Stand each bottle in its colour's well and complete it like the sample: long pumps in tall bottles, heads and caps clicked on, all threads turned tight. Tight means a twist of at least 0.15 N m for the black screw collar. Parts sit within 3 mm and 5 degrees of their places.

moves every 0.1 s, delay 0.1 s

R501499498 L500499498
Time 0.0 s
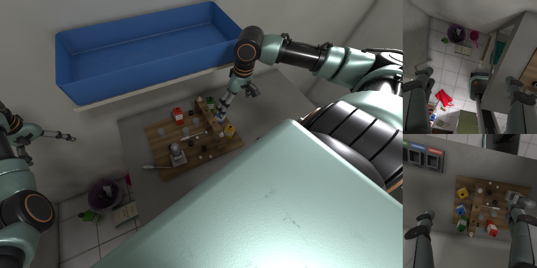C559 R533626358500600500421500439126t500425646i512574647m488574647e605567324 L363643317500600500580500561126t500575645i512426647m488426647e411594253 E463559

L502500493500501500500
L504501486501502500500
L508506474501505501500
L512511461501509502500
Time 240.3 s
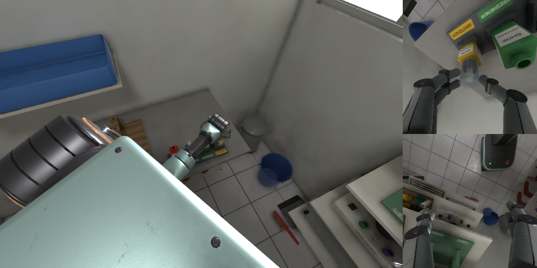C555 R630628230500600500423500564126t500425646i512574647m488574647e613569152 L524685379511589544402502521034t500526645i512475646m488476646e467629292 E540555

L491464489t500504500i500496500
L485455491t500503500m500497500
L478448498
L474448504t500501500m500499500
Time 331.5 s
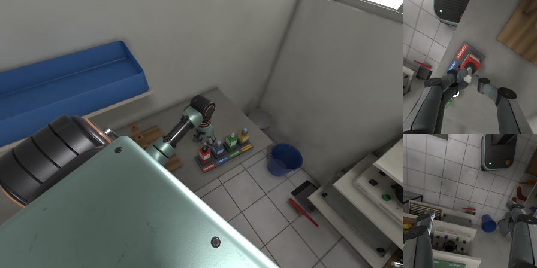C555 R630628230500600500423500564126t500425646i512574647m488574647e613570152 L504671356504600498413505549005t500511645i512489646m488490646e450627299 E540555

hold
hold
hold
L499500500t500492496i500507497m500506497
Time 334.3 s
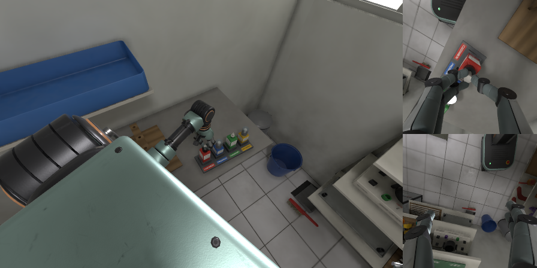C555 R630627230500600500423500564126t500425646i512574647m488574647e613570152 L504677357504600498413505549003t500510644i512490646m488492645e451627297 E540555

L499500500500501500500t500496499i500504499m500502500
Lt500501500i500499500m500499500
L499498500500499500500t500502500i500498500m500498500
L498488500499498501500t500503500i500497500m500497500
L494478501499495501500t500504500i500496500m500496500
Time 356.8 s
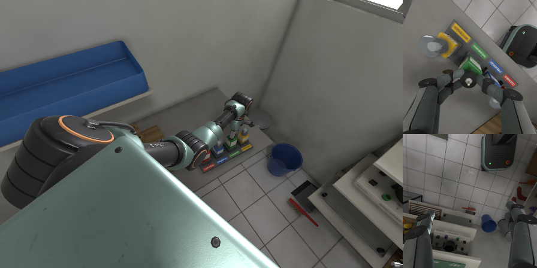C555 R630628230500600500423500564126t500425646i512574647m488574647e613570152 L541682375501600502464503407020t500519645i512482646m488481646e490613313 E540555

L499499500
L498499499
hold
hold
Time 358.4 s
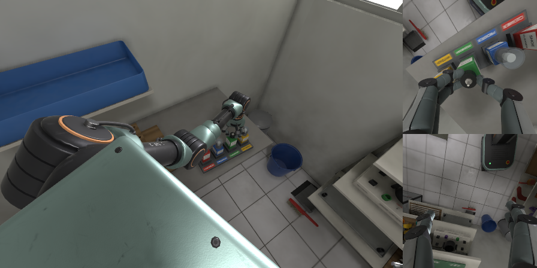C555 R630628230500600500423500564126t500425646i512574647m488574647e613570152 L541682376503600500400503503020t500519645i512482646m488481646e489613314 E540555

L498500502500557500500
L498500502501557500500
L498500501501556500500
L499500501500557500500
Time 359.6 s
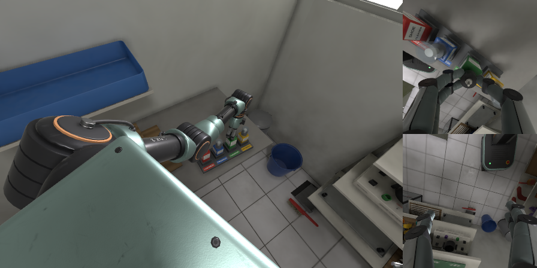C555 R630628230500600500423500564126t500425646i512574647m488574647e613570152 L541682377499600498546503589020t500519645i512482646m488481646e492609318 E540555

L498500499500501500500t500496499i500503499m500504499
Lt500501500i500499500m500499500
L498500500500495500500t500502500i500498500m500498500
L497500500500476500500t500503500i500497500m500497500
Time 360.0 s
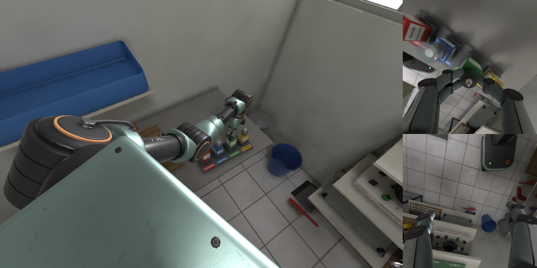C555 R630628230500600500423500564126t500425646i512574647m488574647e613570152 L541682377499600498547503588022t500520645i512481646m488480646e492609317 E540555

L497499500500455499500t500503500i500496500m500496500
L497499499500444499500
L497499498500441500500
L498498498500441500500
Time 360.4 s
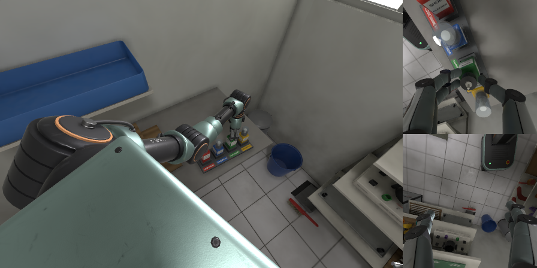C555 R630627230500600500423500564126t500425646i512574647m488574647e613570152 L540683377501600498485503599030t500524645i512477646m488476647e491610317 E540555

L499498498500442500500t500501500
L499499498500442500500i500499500
L499499498500442500500t500501500
L499499498500442500500t500501500
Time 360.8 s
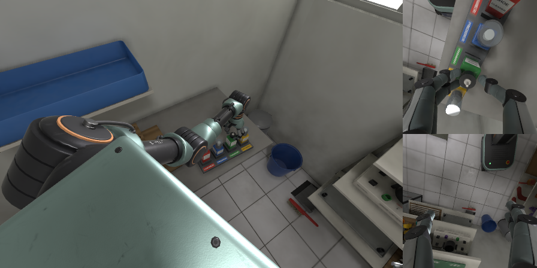C555 R630628230500600500423500564126t500425646i512574647m488574647e613570152 L540682376502600499416502555032t500524645i512476646m488476647e490612315 E540555

L499499498500443500500t500501500
L499499499500441500500i500499500
L499499499500442500500t500501500
L499499499499443500500
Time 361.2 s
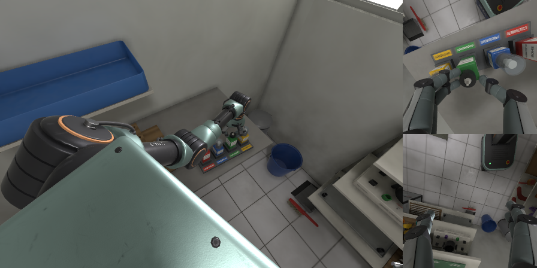C555 R630628230500600500423500564126t500425646i512574647m488574647e613570152 L540682376502600501403502476033t500525645i512475646m488476647e489613314 E540555

L500499499499442500500
L500499500500442500500
L500499500500442500500
L500499499500441500500
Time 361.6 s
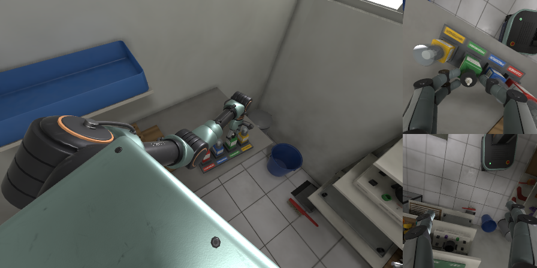C555 R630628230500600500423500564126t500425646i512574647m488574647e613570152 L541682376501600501453501412034t500526645i512475646m488476647e490612314 E540555

L500499500500441499500
L499499500500443499500
L499499500499441499500
L499499500499443500500
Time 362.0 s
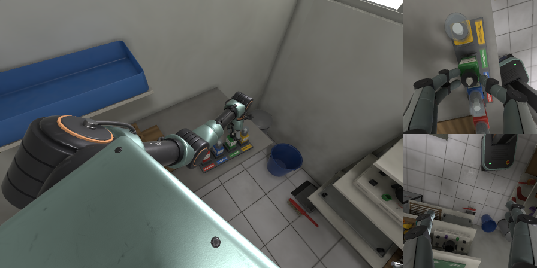C555 R630628230500600500423500564126t500425646i512574647m488574647e613570152 L541682376500600501534501406034t500526645i512475646m488476647e491612314 E540555

L499499501500442500500
L499498501500442500500
L499499500500441499500
L498499500500441499500
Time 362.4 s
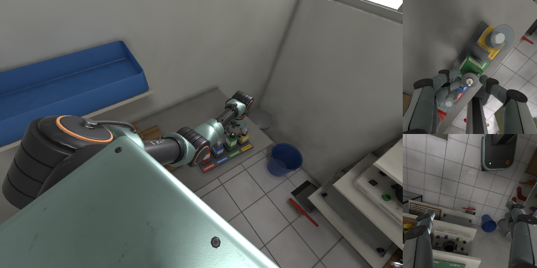C555 R630628230500600500423500564126t500425646i512574647m488574647e613570152 L541682376500600500592501461034t500526645i512475646m488476647e491611315 E540555

L498499500500441499500
L498499501500443500500
L498499501500447500500
L498499500500465499500
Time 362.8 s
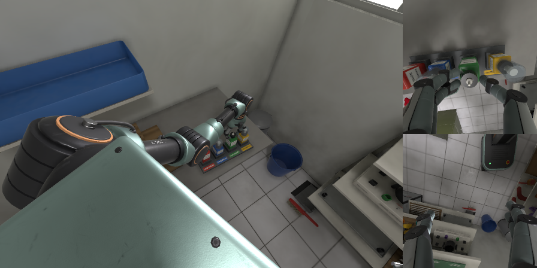C555 R630628230500600500423500564126t500425646i512574647m488574647e613570152 L541682377500600500591500542034t500526645i512475646m488476647e491611315 E540555

L498499499500485499500
hold
hold
Lt500496500i500504500m500504500
L499499500t500489500i500511500m500511500
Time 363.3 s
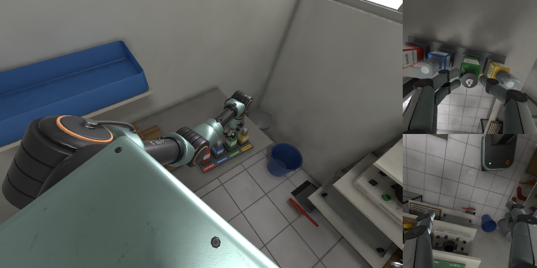C555 R630628230500600500423500564126t500425646i512574647m488574647e613570152 L541682376501600500579499561034t500526645i512475646m488476647e491611315 E540555

Lt500489500i500511500m500511500
Lt500496499i500503499m500503499
Lt500491496i500504498m500507497
Lt500489495i500506497m500509496
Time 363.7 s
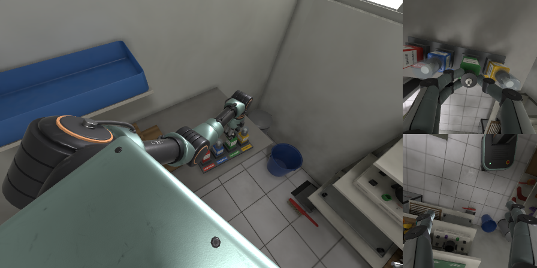C555 R630628230500600500423500564126t500425646i512574647m488574647e613570152 L541682377501600500579499561022t500520646i512482647m488481648e491611315 E540555

L498499500500504500500
L499499500500524500500t500488496i500508498m500511497
L499498499500545501500
L499498499500556501500
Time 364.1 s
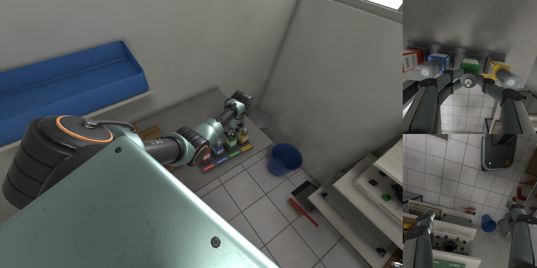C555 R630628230500600500423500564126t500425646i512574647m488574647e613570152 L541682376500600500583499556021t500519645i512482646m488481647e491611315 E540555

L499499499500559500500i500509497m500512496
L499499499499559499500t500486494i500511496m500514495
L498499498499559500500t500485494i500512496m500515495
L498499499500559500500t500484494
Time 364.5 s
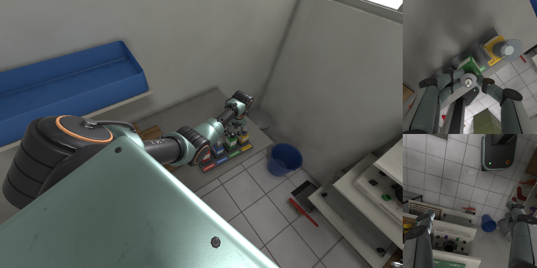C555 R630628230500600500423500564126t500425646i512574647m488574647e613570152 L541682376500600500596500471020t500519645i512482646m488481647e491611315 E540555

L498499499500558499500
L498499499500559499500
L497499499500558500500
L497499499500558500500
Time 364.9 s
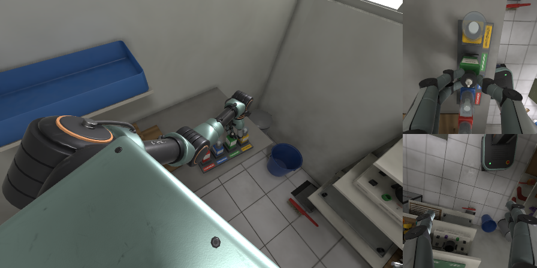C555 R630628230500600500423500564126t500425646i512574647m488574647e613570152 L541682376500600500542500409020t500519645i512482646m488481647e491611315 E540555

L498499500500558500500
L498499500500559500500
L498499500500559500500
L498499500500559500500
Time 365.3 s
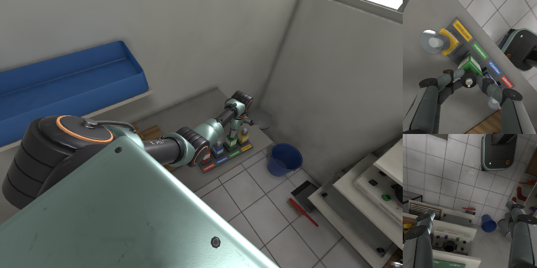C555 R630628230500600500423500564126t500425646i512574647m488574647e613570152 L541682376500600500461500408020t500519645i512482646m488481647e491611315 E540555

L498499500500559499500
L497499501500559500500
L498500501500558500500
L498499501500559500500
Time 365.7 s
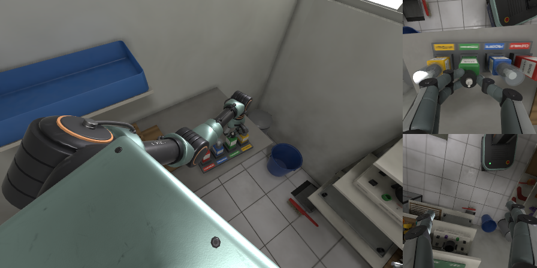C555 R630628230500600500423500564126t500425646i512574647m488574647e613570152 L541682376500600500406500467020t500519645i512482646m488481647e491611315 E540555

L498499500500559500500
L498499500500558500500
L499499501500559500500
L499499501500559500500
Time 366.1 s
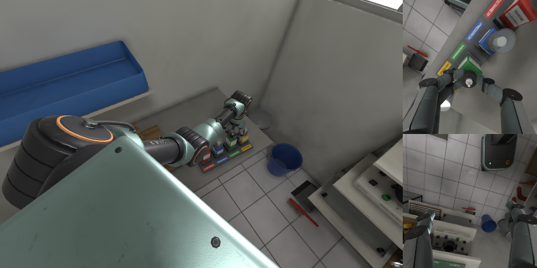C555 R630628230500600500423500564126t500425646i512574647m488574647e613570152 L541682376500600500408500539020t500519645i512482646m488481647e491611315 E540555

L499499500500558500500
L499499500500559500500
L500499500500559500500
L500499500500559500500
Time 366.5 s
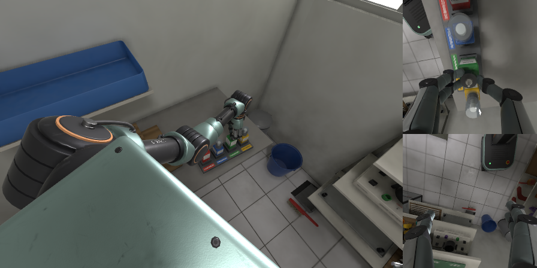C555 R630628230500600500423500564126t500425646i512574647m488574647e613570152 L541682377500600499478501597020t500519645i512482646m488481647e491610316 E540555

L500499499500556500500
L499499499500535500500
Lt500486495i500509497m500513495
Lt500489496i500507498m500511496
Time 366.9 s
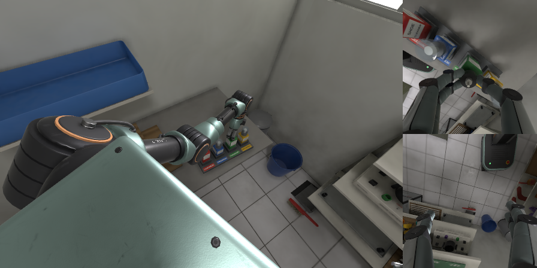C555 R630628230500600500423500564126t500425646i512574647m488574647e613570152 L541683377499600499547501588020t500519645i512482646m488481647e492610316 E540555

L498499500501500499500
hold
L498499500500500500500
L499499500
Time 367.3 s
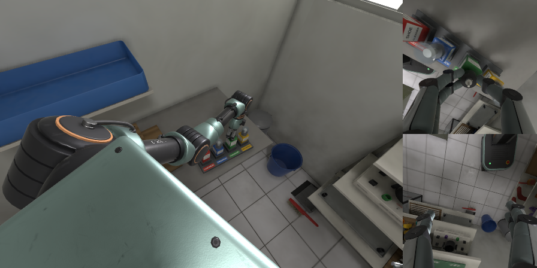C555 R630628230500600500423500564126t500425646i512574647m488574647e613570152 L541683377500600500549500587020t500519645i512482646m488481647e491611316 E540555

hold
Lt500491497i500506498m500509497
L498499499500501500500t500497499i500502499m500503499
Lt500501500i500499500m500499500
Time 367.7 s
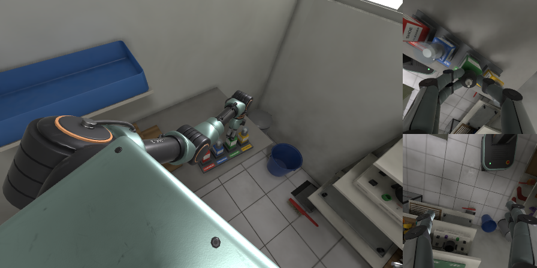C555 R630628230500600500423500564126t500425646i512574647m488574647e613570152 L541683377500600500549500587021t500519645i512482646m488481647e492610316 E540555

Lt500502500i500498500m500498500
L499499500500496500500t500503500i500497500m500497500
L499499500500476499500t500504500i500496500m500496500
L498499500500455499500t500504500i500495500m500496500
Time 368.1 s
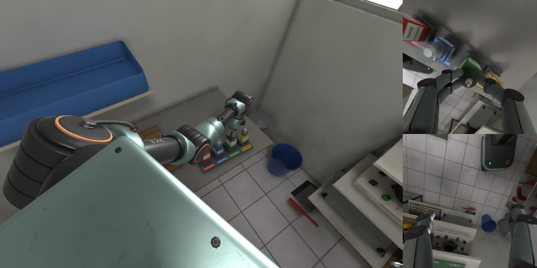C555 R630628230500600500423500564126t500425646i512574647m488574647e613570152 L541683377499600500545501589027t500523646i512479646m488478647e492610316 E540555

L497499499500443500500
L497499499500442500500
L497499499500441500500
L497499499500442500500
